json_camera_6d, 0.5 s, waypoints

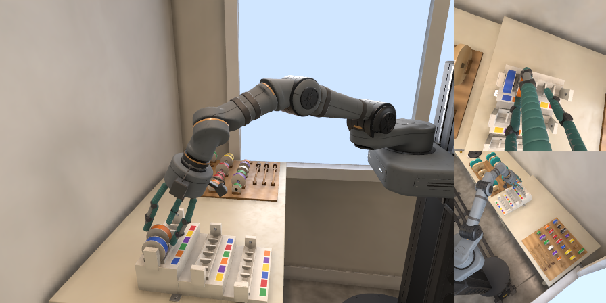R -159 193 787, -42 83 38, -68 -56 48, 69. Base. Camera 556, -3 -95 -32
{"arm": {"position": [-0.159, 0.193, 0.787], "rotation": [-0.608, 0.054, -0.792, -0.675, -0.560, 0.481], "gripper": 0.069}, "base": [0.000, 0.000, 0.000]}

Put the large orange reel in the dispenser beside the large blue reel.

{"arm": {"position": [-0.158, 0.206, 0.792], "rotation": [-0.608, 0.054, -0.792, -0.676, -0.560, 0.480], "gripper": 0.063}, "base": [0.000, 0.000, 0.000]}
